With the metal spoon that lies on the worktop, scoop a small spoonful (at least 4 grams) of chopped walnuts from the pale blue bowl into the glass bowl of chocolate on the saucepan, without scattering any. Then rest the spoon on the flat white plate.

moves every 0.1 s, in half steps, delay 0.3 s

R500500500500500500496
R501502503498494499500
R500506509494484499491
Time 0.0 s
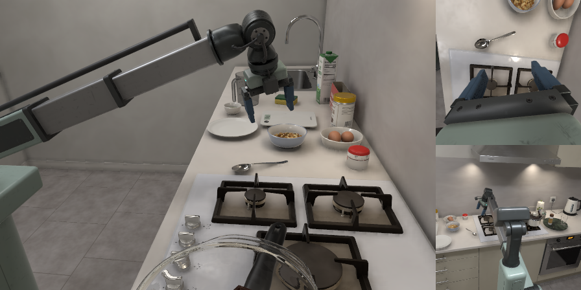C525 R534577458518595527596477515094e500532445

R500510513490474497500
R499512518488468496487
R499514518488464496500
R499516520488464498495
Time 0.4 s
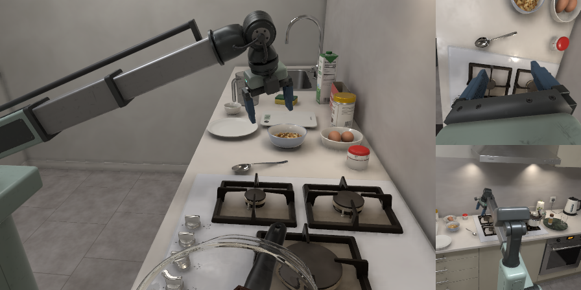C525 R534578459517595526595477523087e501532446

R499516520488462498500
R499516520488462498494
R499518518489462499500
R501518519489464499495
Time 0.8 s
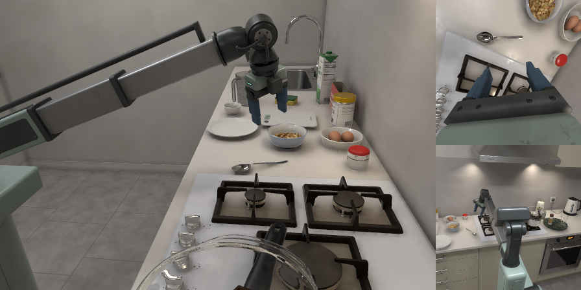C525 R534581463513597521585478548074e502534452

R500518521489462499500
R499518520491462500494
R499520520490462501500
R499522520490462501495
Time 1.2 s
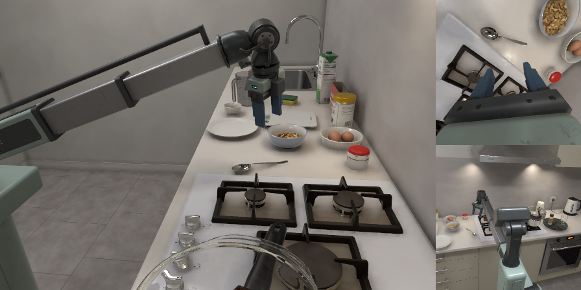C525 R534585467509598516568482572063e505537458

R499524520490462501500
R500526521492462502495
R500528521491462504500
R499532520493462505495
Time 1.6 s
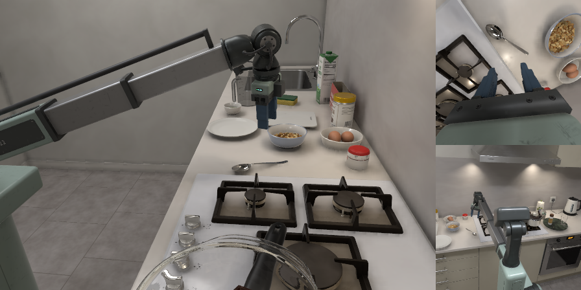C525 R533589471505599511545488589052e507540464

R499534520493462505500
R498538521493462505495
R498544521493462508500
R495548518495462509497
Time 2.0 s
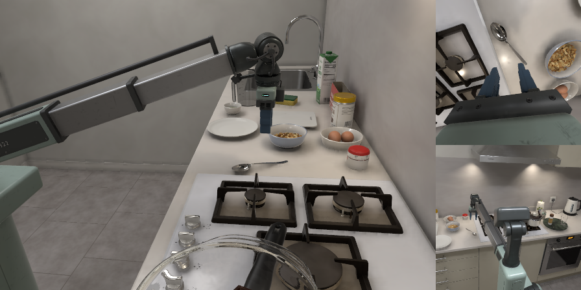C525 R533596476499600506519494598042e509545471

R493554517495462509500
R488560514494466511500
R485566510496470512500
R483568502497476510500
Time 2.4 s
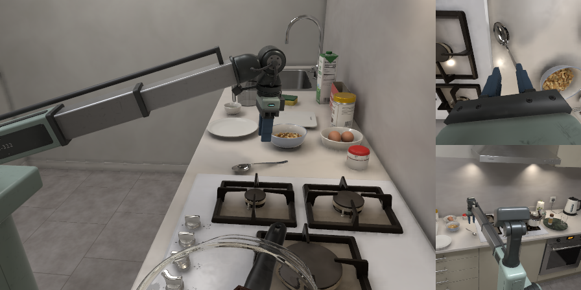C525 R533605480493600500490499600034e512553477

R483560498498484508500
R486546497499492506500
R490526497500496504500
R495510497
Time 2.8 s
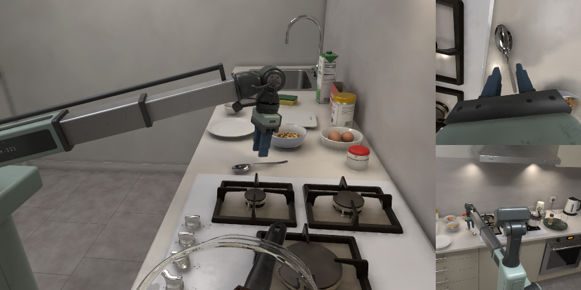C525 R529619481486599495470500595034e513565482

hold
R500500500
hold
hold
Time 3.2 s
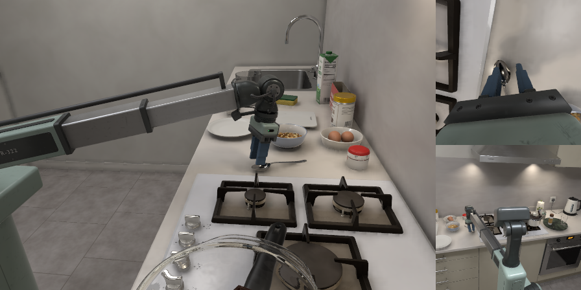C525 R528624481484598495468500595034e512572482

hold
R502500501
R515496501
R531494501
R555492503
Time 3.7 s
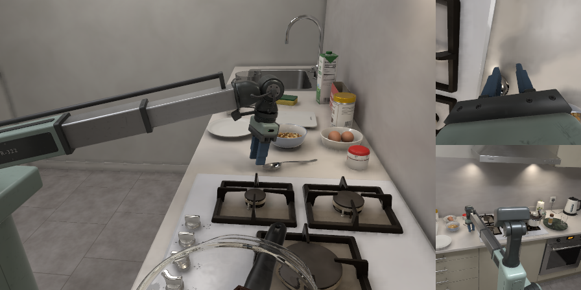C525 R528624481484599495468500595034e512572482

R572494505
R581498505499500502500
R577504505498500504500
R560508503497500505500
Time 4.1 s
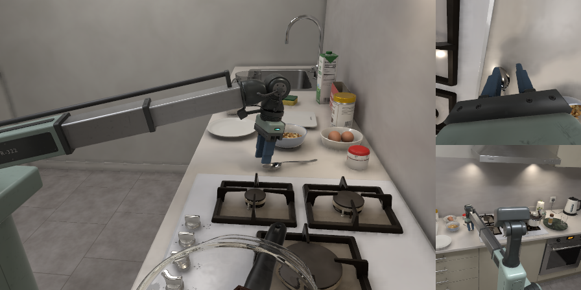C525 R534623481484598495468500595034e519570482

R538508502
R518504501499500502500
hold
hold
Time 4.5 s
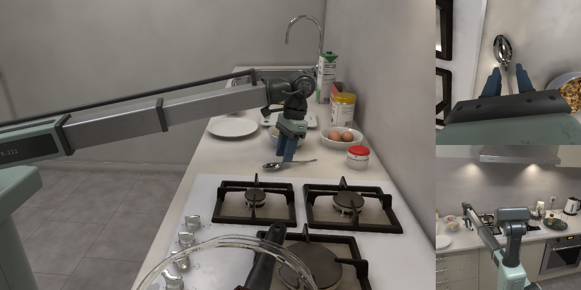C525 R549623482481598493468500595034e536571484

hold
R502500501
R505504503
R510506503
R510506503500500500489
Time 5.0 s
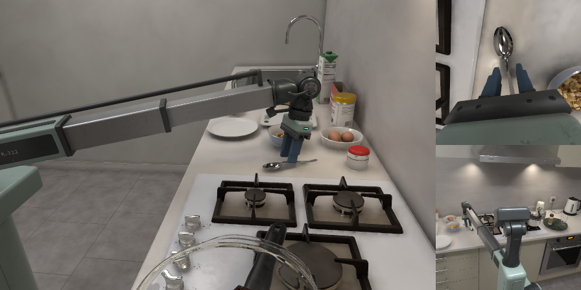C525 R552624482480598493468500595034e538571484

R510506503
R510506503
R510506503
R510506503
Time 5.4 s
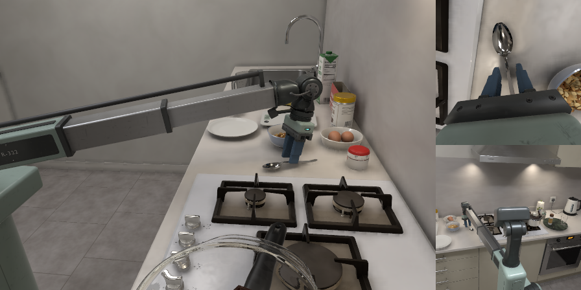C525 R553625483480598493468500595034e540572485

R510506503
R510506503
R510506503500502500500
R510508503
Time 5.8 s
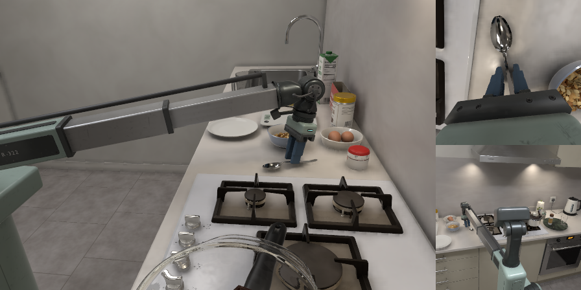C525 R555626484480598493468500595023e542573485

R508510502
R504510500
R502510501
R500510500
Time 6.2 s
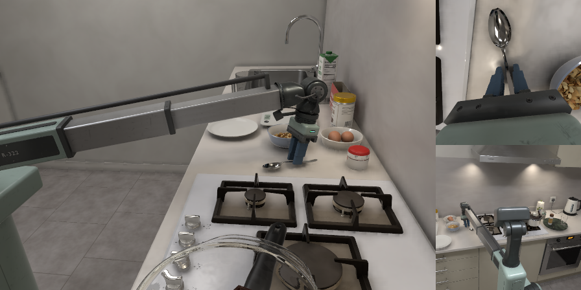C525 R557627484480598493469500595023e544575486

R500500500
hold
hold
hold
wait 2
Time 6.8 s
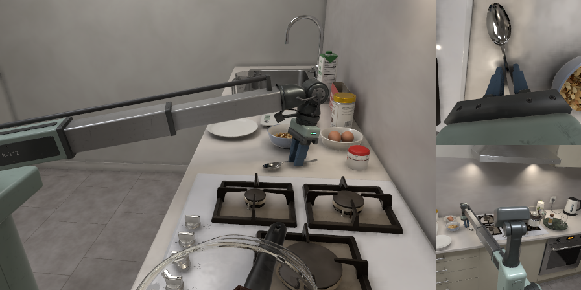C525 R558629484480598493469500595023e544576486

R500500500500500500477
hold
hold
hold
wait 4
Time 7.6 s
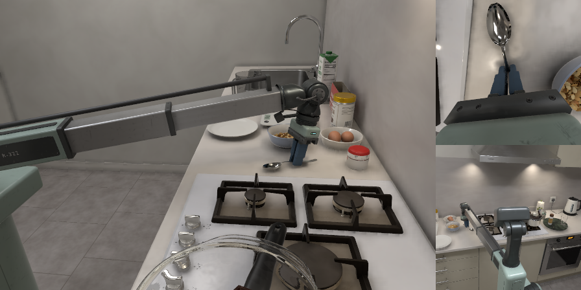C525 R558629484480598493469500595009e544576486

R502486505501496498500
R502470513503492499500
R501446523504486497500
R503430533504482497500
R503420549506472497500
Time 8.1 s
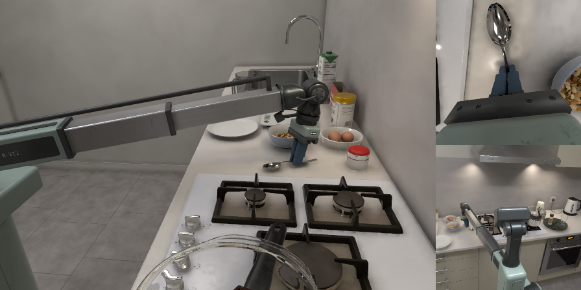C525 R558628485481598493468500595008e544575486

R504428564505464498500
R501444578505454498500
R500464589505446498500
R495480593504442500500
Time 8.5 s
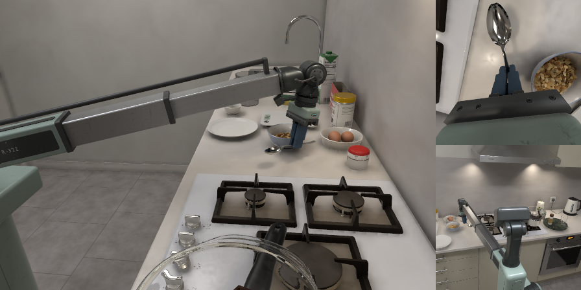C525 R558615492483598494455498589008e544563492

R492490595504440502500
R487496591504440502500
R485498583505440503500
R481496578505438503500
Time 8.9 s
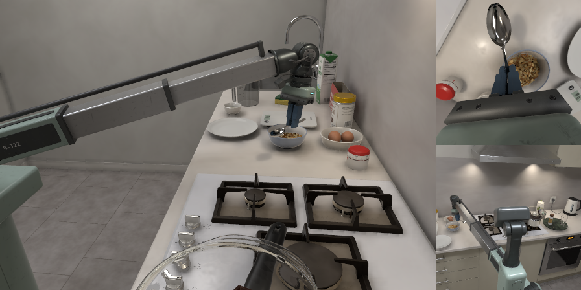C525 R558606509487599492426495567008e542554509

R479498573504438502500
R478496566501440503500
R479498559501440503500
R481498549503442504500
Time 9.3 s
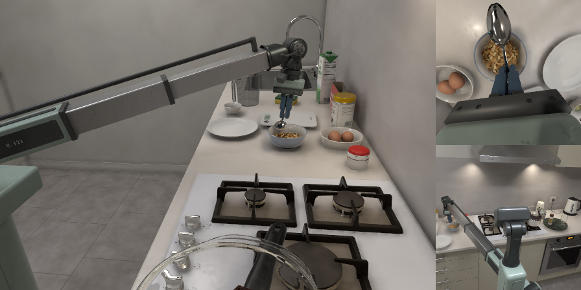C525 R555605527489599490404492528008e538554527

R481498540503448504500
R485498528501462503500
R491498516499474502500
R497500505500486500500
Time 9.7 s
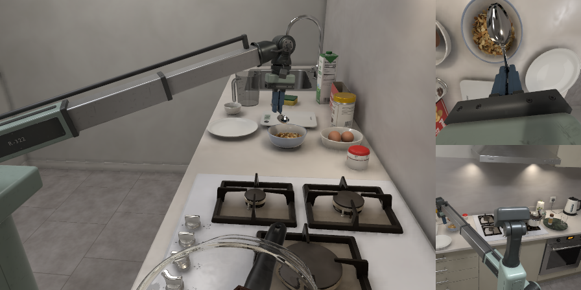C525 R551605540492599487402490484008e532553540

hold
hold
hold
R498494504510500503500
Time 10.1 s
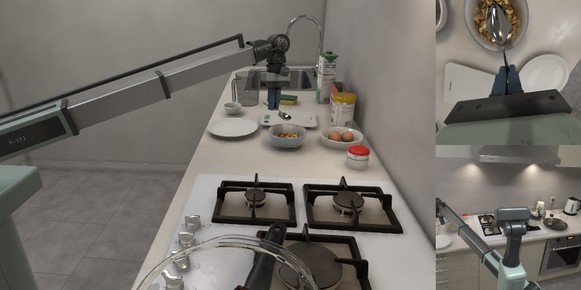C525 R549604544494599485407489464008e529553544

R498486508521500507500
R498480508531502510500
R498478508537502511500
R497476505541500513500
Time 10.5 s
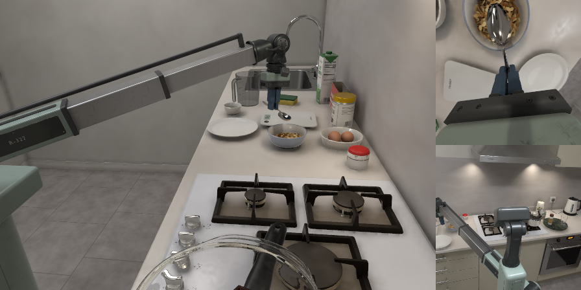C525 R548604544493599490408490463008e529553543

R498476504541500513500
R499478502541502513500
R501478498541502513500
R503480495541502513500
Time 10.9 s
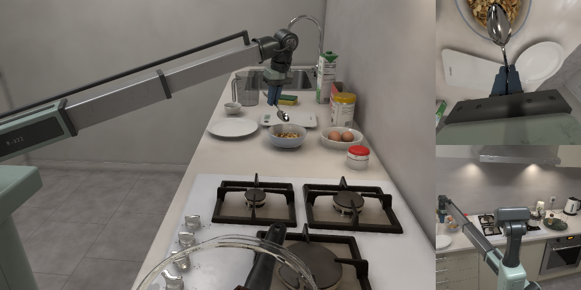C525 R548599546484597517408492461008e533549531

R502484492541502513500
R504490488543502514500
R505498487540502515500
R506512485536502513500
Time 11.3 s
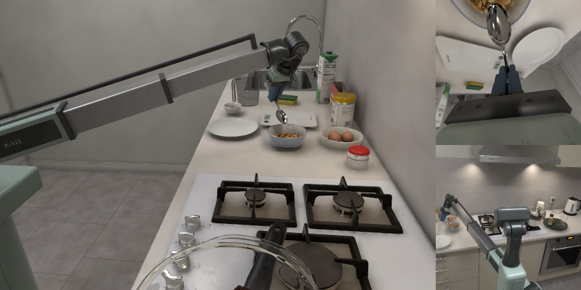C525 R548595545476586545408495461008e537550516

R506522485532500513500
R503530490520500509500
R503530495
R500532500495500497500
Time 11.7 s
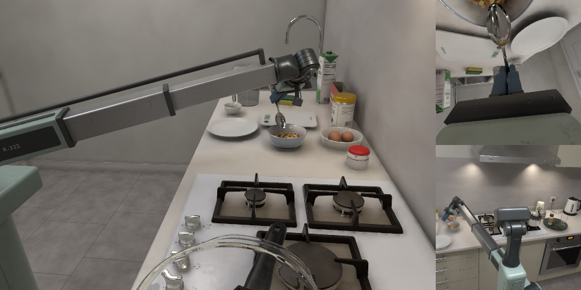C525 R549595542469567567408497461008e542560502

R500536500485500494500
R499534502474500488500
R500532500468500487500
R500528496467500489500
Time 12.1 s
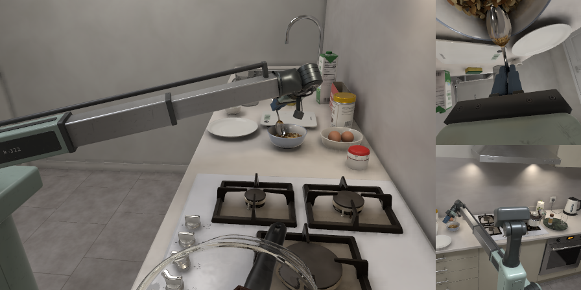C525 R549602542468565569408497460008e544569498

R503526490470500488500
R505524487470500488500
R506522485472500489500
R507520483473500490500
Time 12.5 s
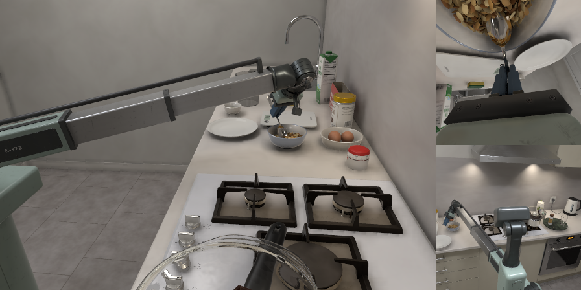C525 R549608541474580554408496461008e541567505

R507516483476500489500
R507512483476500489500
R507510483475500491500
R506504485477500492500
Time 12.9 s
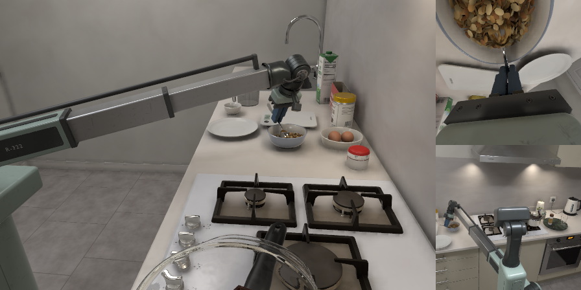C525 R551613538480591537408495462008e538565511

R505498491477500492500
R499496502475500491500
R496496512473498490500
R493498517474498488500
